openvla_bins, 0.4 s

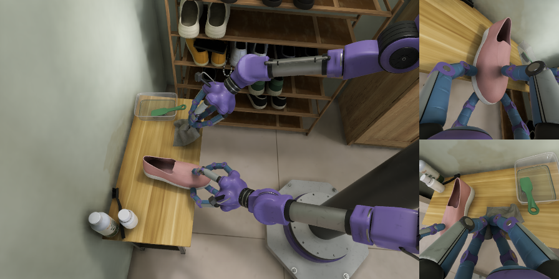R -55 -69 965, -68 58 45, 46 -14 88, 2, tips 0 -11 180, 11 1 181, 3 11 182, -11 -2 181. L -27 144 938, -74 -19 64, -40 -64 -65, 71, tips 0 48 178, 47 0 178, 0 -43 177, -48 0 178. Camera 918, 4 -49 -87

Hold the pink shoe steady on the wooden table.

125 126 74 93 126 109 0 128 128 128 128 128 128 128 128 128 128 128 128 128 128 128 128 128 128 89 128 128 128 128 128 128 128 128 128 128 128 128
